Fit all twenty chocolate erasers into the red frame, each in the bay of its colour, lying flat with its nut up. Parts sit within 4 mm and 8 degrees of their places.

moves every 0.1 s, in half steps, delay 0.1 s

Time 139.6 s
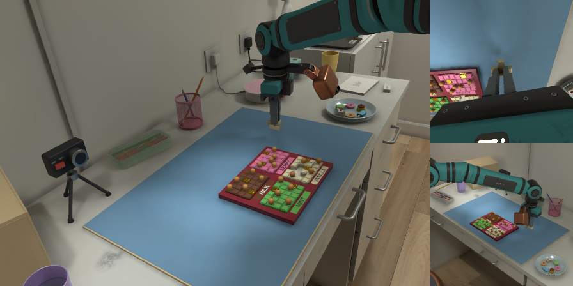C530 R529617468500600500543500590010

R522498359498498499500
R521498361
R519500369
R518502384
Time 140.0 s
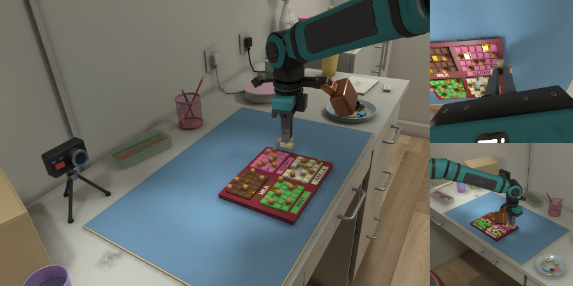C530 R532617446500600500542500591010

R515504413500498500500
R509504442
R505502469
hold
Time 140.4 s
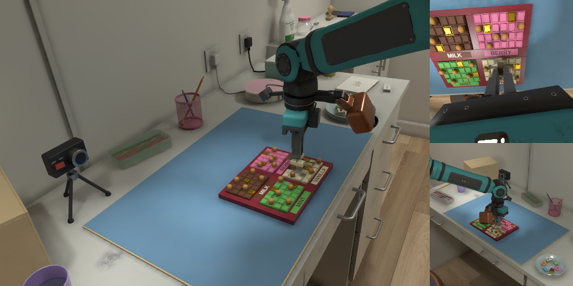C530 R535618428500600501541499591010

hold
hold
R503512499
R503524499
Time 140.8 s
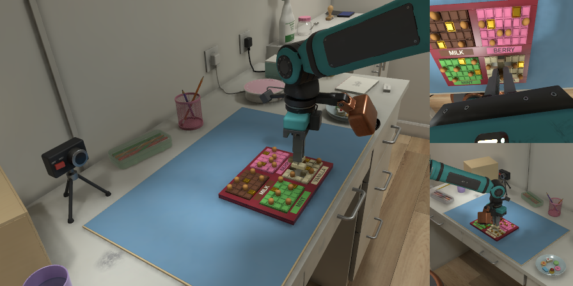C530 R535619427500600500541500591010

R501530498
R500524500
R500518500
R501514498
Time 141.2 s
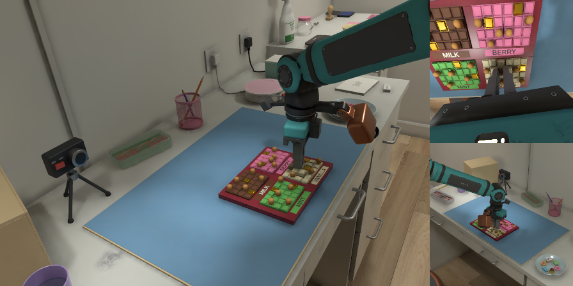C530 R535624428500600500541500591010

R501510498
hold
hold
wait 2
R501500498500500500510
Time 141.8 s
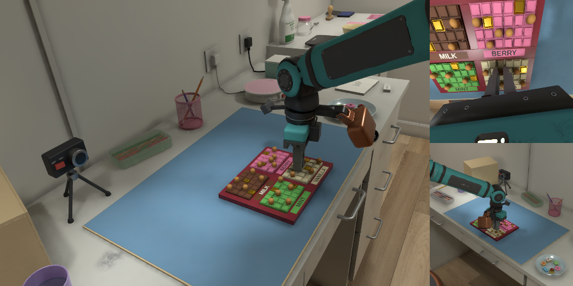C530 R535625428500600500541500591010

hold
hold
hold
R499488497
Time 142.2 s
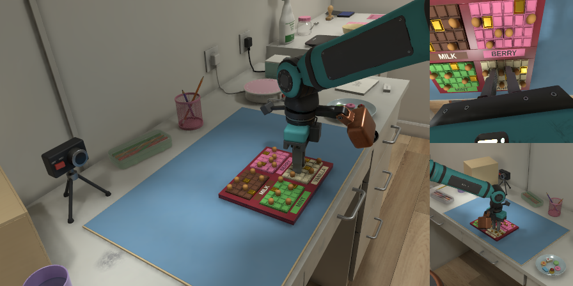C530 R535626428500600500541500591020

R499476497
R499452497
R497426496
R487402495500500500525
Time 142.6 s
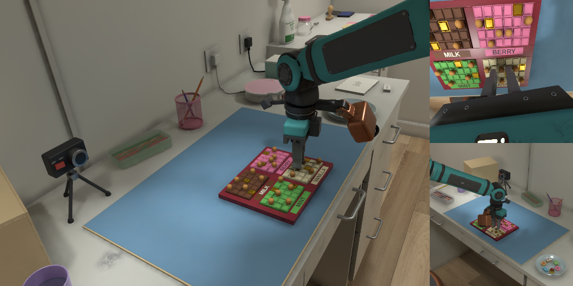C530 R535618427500600500541500591020

R468388493
R449386490500500500540
R437388486500500500527
R436398485500500500534
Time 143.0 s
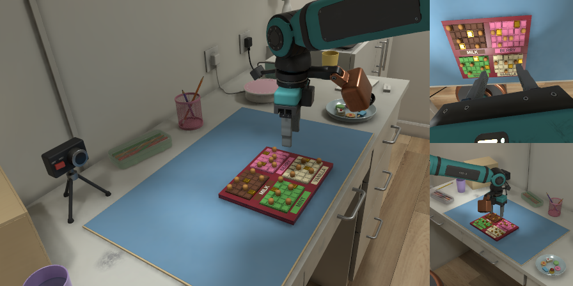C530 R529601426500600500541500591070

R439410487
R452430489499500502519
R466450492
R480470495
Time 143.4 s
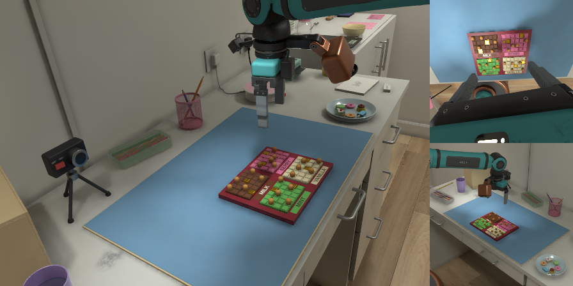C530 R518585425500600500541500591110

R490484497
hold
hold
hold
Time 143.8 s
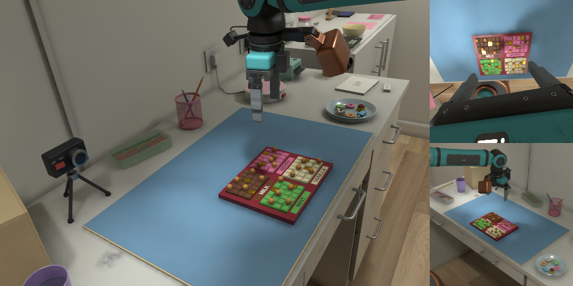C530 R516583424500600500541500591110

hold
hold
hold
hold
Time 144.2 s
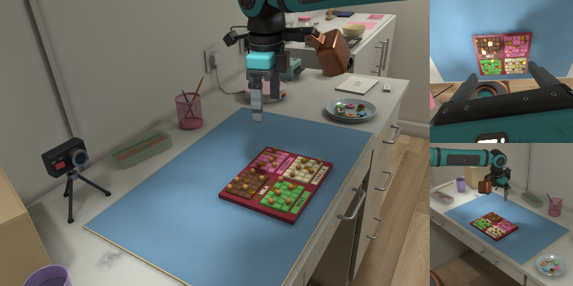C530 R516583424500600500541500591110

hold
hold
hold
hold
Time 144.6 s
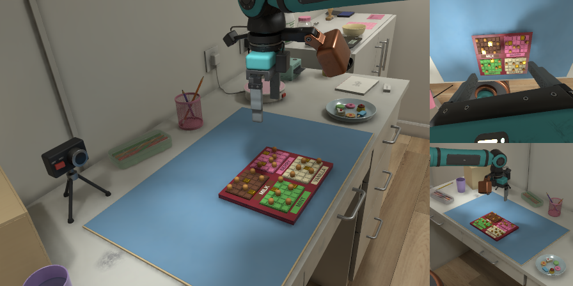C530 R516583424500600500541500591110

done
